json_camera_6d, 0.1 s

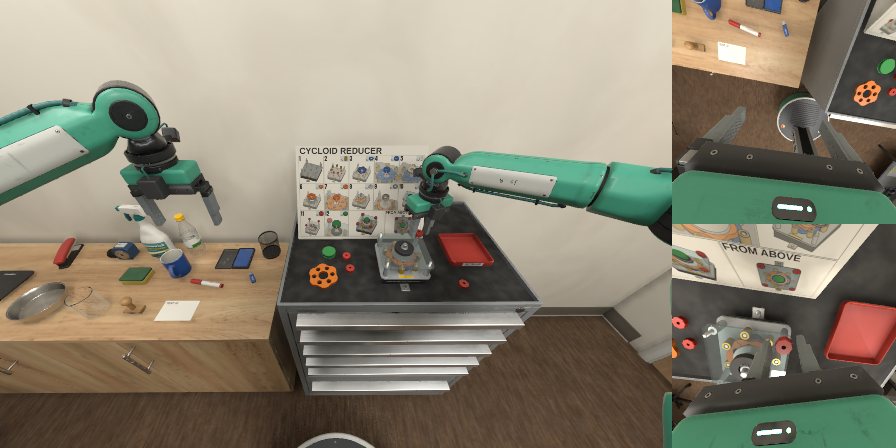R 244 21 655, -1 76 64, 95 -20 25, 36. L -310 -11 470, 0 77 64, 100 -1 1, 110. Base. Camera 531, 0 -76 -65
{"right": {"position": [0.244, 0.021, 0.655], "rotation": [-0.317, -0.614, 0.723, 0.948, -0.195, 0.250], "gripper": 0.036}, "left": {"position": [-0.310, -0.011, 0.470], "rotation": [-0.012, -0.643, 0.765, 1.000, -0.008, 0.009], "gripper": 0.110}, "base": [0.000, 0.000, 0.000]}

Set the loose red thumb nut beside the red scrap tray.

{"right": {"position": [0.243, 0.021, 0.655], "rotation": [0.147, -0.640, 0.754, 0.989, 0.104, -0.105], "gripper": 0.036}, "left": {"position": [-0.310, -0.011, 0.469], "rotation": [-0.012, -0.644, 0.765, 1.000, -0.008, 0.009], "gripper": 0.110}, "base": [0.000, 0.000, 0.000]}
